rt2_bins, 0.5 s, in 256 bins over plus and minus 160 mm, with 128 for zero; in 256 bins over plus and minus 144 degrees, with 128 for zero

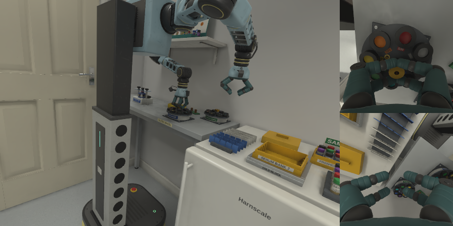R 270 -421 1048, 15 9 -98, -50 86 0, 24, tips 18 -20 109, 19 20 109, -19 20 109, -19 -20 109. L 280 -98 902, 0 0 -100, 98 21 0, 0, tips 19 7 107, 19 -4 108, -19 -4 108, -19 4 108. Base. Camera -475 -759 1130, 69 68 -25, 71 -69 11

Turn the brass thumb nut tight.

0 128 128 128 128 128 128 201 128 128 128 128 128 128 128 128 128 128 128 128 128 128 128 128 128 157 208 128 139 132 128 111 134 128 110 134 128 146 134 128 128 128
